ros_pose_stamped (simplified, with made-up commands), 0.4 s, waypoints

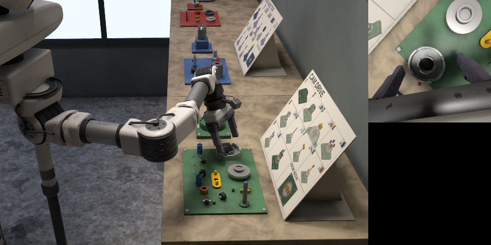R 713 285 944, 33 -8 -94, -26 -97 -1, 99. Base. Camera 924 -1001 1734, -23 84 -49, 97 26 -1
pose: {position: {x: 0.7133, y: 0.2846, z: 0.9436}, orientation: {x: 0.976, y: -0.130, z: 0.173, w: 0.019}}
gripper: {position: 0.0990}
base: {forward: 0.0000, left: 0.0000, turn_left: 0.000}

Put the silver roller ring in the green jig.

pose: {position: {x: 0.7163, y: 0.2953, z: 0.9337}, orientation: {x: 0.973, y: -0.156, z: 0.170, w: 0.026}}
